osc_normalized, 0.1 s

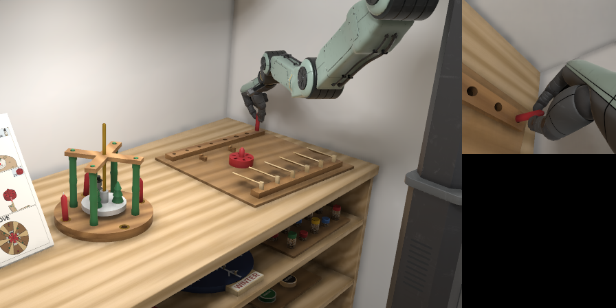R 780 -399 74, 1 -36 -93, 99 -15 6, 0, tips 20 42 149, 22 70 150, 8 52 87, -13 49 76. Base. Camera -594 1101 726, 66 -66 -36, -69 -72 7

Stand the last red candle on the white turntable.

[0.000, 0.000, 0.000, 0.000, 0.000, 0.000, 1.00, -0.004, 0.009, 0.002, -0.003, -0.006, 0.001, 0.000, 0.001, -0.010, 0.000, 0.000, -0.011, 0.000, 0.000, 0.000]
